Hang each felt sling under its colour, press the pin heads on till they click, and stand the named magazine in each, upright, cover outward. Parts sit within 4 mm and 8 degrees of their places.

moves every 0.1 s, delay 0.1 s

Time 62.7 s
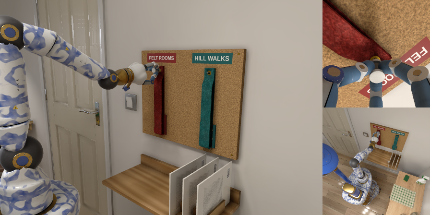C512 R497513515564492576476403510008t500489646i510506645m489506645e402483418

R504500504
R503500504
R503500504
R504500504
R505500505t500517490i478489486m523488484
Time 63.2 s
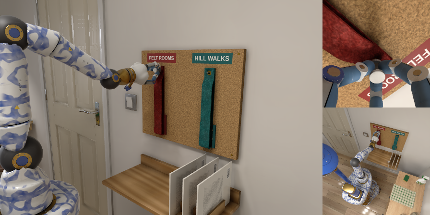C512 R498513516564492576476403510008t500489645i510506645m489506645e404483419

R506500506
R507500508t500518489i477488484m524487483
R508500509
R502501502i477486483m523486483
hold
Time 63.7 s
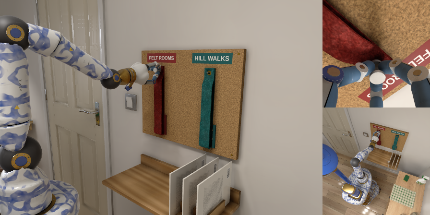C512 R499513516564492576476403510007t500489645i510506645m489506645e404483419

hold
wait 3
R501500501
R500500500
R500500500
hold
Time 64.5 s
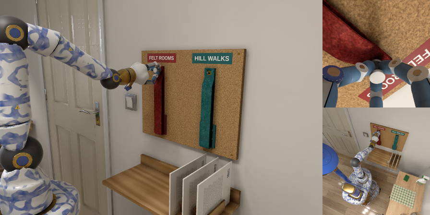C512 R498513516564492576476403510007t500489645i510506645m489506645e404483419

R500500500
hold
Rt500514492i482490488m519490488
R499500499t500505498i493496497m507496497
Rt500499500i501500500m499500500
R498500498t500499500i501500500m499500500
R498500498t500499499i501501499m499501499
R498500497t500498499i501501499m499501499
Rt500494500i505503500m496503500
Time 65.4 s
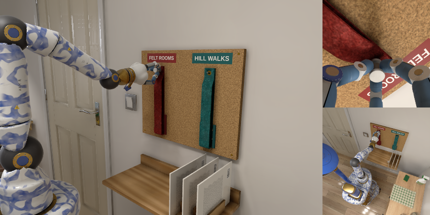C512 R498513516564492576476403510013t500487645i512507646m486508646e403483418

R499499498t500488501i512506500m490506500
Rt500489501i513507500m488507500
Ri507504501m494504501
R500500500m499501501
R498500498t500502501i499499501
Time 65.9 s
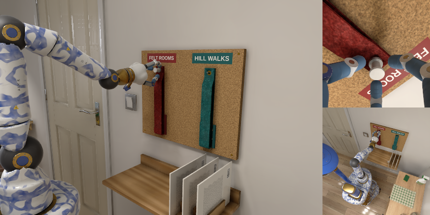C512 R497513515564492576476403510039t500474646i525514646m475515646e402483418

R491500490i496498500m504497500
R484501481500500501500t500504499i494497498m506496498
R484506476501503503500t500513494i483490492m517490492
R490513476502506505500t500503499i498499499m502499499
R499519481502508508500t500496502i504502503m496502503
